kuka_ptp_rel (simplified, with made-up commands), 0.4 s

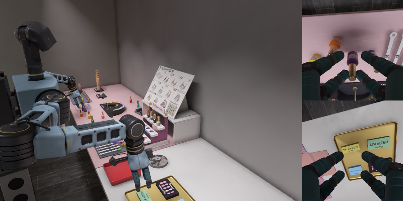R joints 82 126 -88 127 -92 77 112, 264 -503 941, 12 -4 -99, 34 94 0, 28, tips 19 -22 131, 19 22 131, -19 22 131, -19 -22 131. L joints 28 91 -52 66 -68 58 46, 391 656 848, 25 -5 -97, 20 98 0, 26, tips 18 21 131, 19 -21 131, -19 -13 132, -19 12 131. Torso joints 683. Base. Camera -46 -1023 1458, 53 78 -33, 82 -57 -1

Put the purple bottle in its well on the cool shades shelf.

R: PTP_REL {A1 0.00, A2 0.03, A3 0.03, A4 0.06, A5 0.00, A6 0.02, A7 0.03}
L: PTP_REL {A1 0.78, A2 1.50, A3 2.20, A4 8.11, A5 -4.43, A6 0.79, A7 9.95}
L: GRIP(26.0)
